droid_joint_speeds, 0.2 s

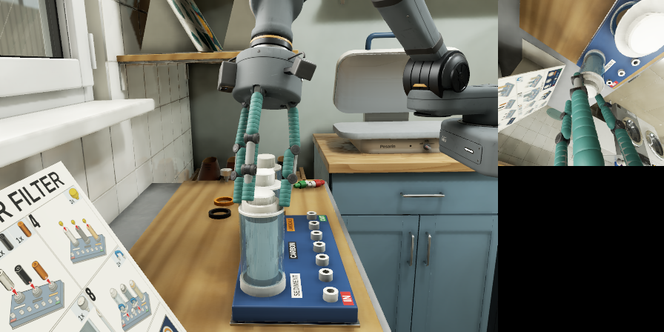R joints -14 -23 36 83 8 52 24, 573 405 1031, 9 40 -91, -23 -88 -41, 64. Torso joints 793. Base. Camera 540 948 1207, 8 -97 -24, -100 -7 -3

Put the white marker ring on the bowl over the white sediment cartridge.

[0.00, -0.01, -0.01, 0.02, 0.01, -0.02, 0.00, 0.29, 0.000, 0.000, 0.000, 0.00]
